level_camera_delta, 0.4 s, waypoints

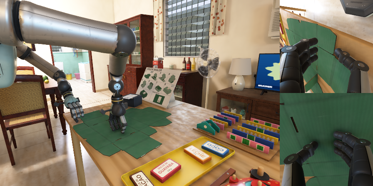R -122 392 781, 1 100 -1, -63 1 77, 36, tips 0 -29 144, 23 25 145, 0 25 145, -23 25 145. L -386 369 894, 46 73 -51, -48 68 54, 39, tips 0 29 145, 23 -28 147, 0 -28 147, -23 -28 147. Base. Camera 411, -1 25 97, 100 4 0

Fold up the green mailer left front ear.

R498511499500500501502t500500501i500503502m500503501r500503501 L510510491499500499501t500500500i500500500m500499501r500499501 B500500500
